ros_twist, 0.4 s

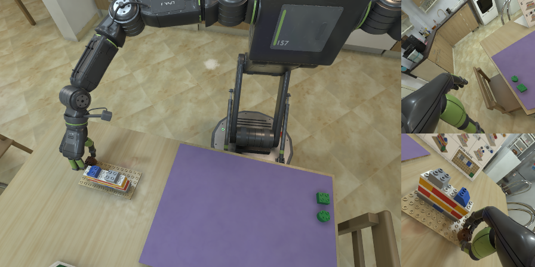R 457 -647 46, -1 0 -100, 99 -16 -1, 23, tips 15 29 123, 24 68 125, 6 67 124, -10 43 55, -22 42 51. L 447 284 305, 0 0 -100, -100 0 0, 96, tips 15 12 123, 21 -106 124, 4 -106 125, -13 -107 122, -28 -104 102. Base. Camera 746 -232 738, -53 -7 -85, -11 99 -1

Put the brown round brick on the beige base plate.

right_twist: {linear: {x: 0.002, y: -0.002, z: -0.005}, angular: {x: 0.00, y: 0.00, z: 0.00}}
right_gripper: {position: 0.009}
right_thumb: {thumb_x: 0.000, thumb_y: 0.000, thumb_z: 0.000}
right_index: {index_x: 0.000, index_y: 0.000, index_z: 0.000}
right_middle: {middle_x: 0.000, middle_y: 0.000, middle_z: 0.000}
right_ring: {ring_x: 0.000, ring_y: 0.000, ring_z: 0.000}
right_little: {little_x: 0.000, little_y: 0.000, little_z: 0.000}
left_twist: {linear: {x: -0.001, y: 0.001, z: 0.000}, angular: {x: 0.00, y: 0.00, z: 0.00}}
left_gripper: {position: 0.096}
left_thumb: {thumb_x: 0.000, thumb_y: 0.000, thumb_z: 0.000}
left_index: {index_x: 0.000, index_y: 0.000, index_z: 0.000}
left_middle: {middle_x: 0.000, middle_y: 0.000, middle_z: 0.000}
left_ring: {ring_x: 0.000, ring_y: 0.000, ring_z: 0.000}
left_little: {little_x: 0.000, little_y: 0.000, little_z: 0.000}
cmd_vel: {linear: {x: 0.000, y: 0.000}, angular: {z: 0.000}}
